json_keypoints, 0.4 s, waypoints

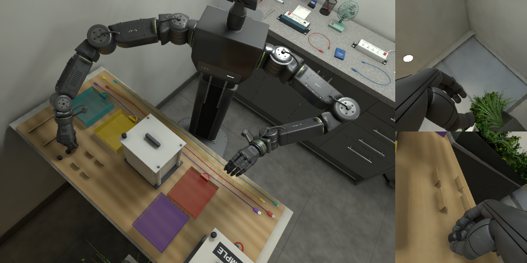R 562 -487 29, 0 0 -100, 91 42 0, 9, tips 12 26 104, 20 49 106, 5 46 105, -8 33 49, -18 33 44. L 546 146 281, 75 -44 -50, -43 25 -86, 26, tips 13 -20 104, 17 -59 105, 3 -58 105, -10 -59 102, -23 -61 92. Base. Camera 890 41 1010, -52 -4 -85, -30 94 14
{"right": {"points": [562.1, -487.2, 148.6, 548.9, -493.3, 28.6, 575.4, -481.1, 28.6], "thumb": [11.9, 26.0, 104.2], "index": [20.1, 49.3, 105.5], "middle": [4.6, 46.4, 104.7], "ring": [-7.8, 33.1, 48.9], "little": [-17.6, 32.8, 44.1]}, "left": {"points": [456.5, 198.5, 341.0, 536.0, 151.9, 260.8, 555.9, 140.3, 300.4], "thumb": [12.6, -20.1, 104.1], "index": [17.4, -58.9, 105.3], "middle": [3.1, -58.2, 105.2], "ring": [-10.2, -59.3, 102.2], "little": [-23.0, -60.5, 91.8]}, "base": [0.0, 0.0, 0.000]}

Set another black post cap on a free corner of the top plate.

{"right": {"points": [566.1, -443.9, 205.0, 556.8, -449.0, 85.1, 574.2, -439.1, 85.0], "thumb": [13.3, 36.6, 101.2], "index": [18.5, 41.4, 102.7], "middle": [4.5, 42.9, 103.1], "ring": [-8.8, 34.1, 48.0], "little": [-17.6, 33.8, 43.2]}, "left": {"points": [456.3, 198.5, 341.1, 535.8, 151.9, 260.8, 555.8, 140.3, 300.5], "thumb": [12.7, -19.9, 104.1], "little": [-23.0, -60.6, 91.8]}}
